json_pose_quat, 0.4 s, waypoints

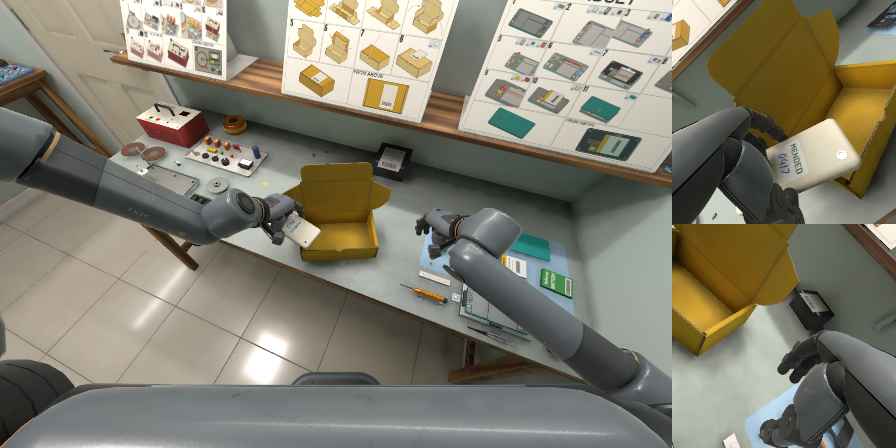R 464 -240 911, 0 -2 -100, 99 16 -1, 57, tips 17 10 123, 27 84 125, 6 84 125, -16 83 121. L 506 128 923, 7 -2 -100, -90 42 -7, 37, tips 17 -16 110, 28 -94 124, 6 -44 75, -13 -40 67. Base. Head 0 54. Camera 124 0 1469, 58 0 -81, 0 -100 0
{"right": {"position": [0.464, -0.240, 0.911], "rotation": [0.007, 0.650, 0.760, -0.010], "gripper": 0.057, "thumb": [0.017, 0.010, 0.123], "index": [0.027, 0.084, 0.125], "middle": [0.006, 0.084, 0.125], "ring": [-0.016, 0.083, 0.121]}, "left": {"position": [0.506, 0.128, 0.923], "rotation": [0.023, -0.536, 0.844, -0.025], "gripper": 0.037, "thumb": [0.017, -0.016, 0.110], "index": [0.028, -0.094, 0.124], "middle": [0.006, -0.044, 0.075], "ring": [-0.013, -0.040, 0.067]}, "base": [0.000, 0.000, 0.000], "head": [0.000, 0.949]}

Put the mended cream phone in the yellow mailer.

{"right": {"rotation": [0.007, 0.650, 0.760, -0.009]}, "left": {"position": [0.515, 0.033, 0.910], "rotation": [0.034, -0.723, 0.690, -0.022], "gripper": 0.021, "thumb": [0.017, -0.020, 0.108], "index": [0.026, -0.081, 0.125]}}
